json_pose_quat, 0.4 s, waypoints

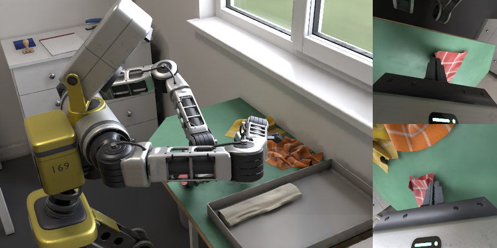R 502 -73 22, 9 42 -90, -1 -91 -42, 2. L 307 -72 21, 1 42 -91, 0 91 42, 2. Base. Camera -151 -1078 875, 35 79 -50, 90 -44 -5
{"right": {"position": [0.502, -0.073, 0.022], "rotation": [0.217, -0.975, 0.013, -0.044], "gripper": 0.002}, "left": {"position": [0.307, -0.072, 0.021], "rotation": [0.002, 0.002, 0.976, 0.217], "gripper": 0.002}, "base": [0.000, 0.000, 0.000]}

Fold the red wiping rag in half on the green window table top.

{"right": {"position": [0.502, -0.077, 0.021], "rotation": [0.189, -0.981, 0.012, -0.044], "gripper": 0.014}, "left": {"position": [0.307, -0.076, 0.020], "rotation": [0.001, 0.003, 0.982, 0.191], "gripper": 0.014}}
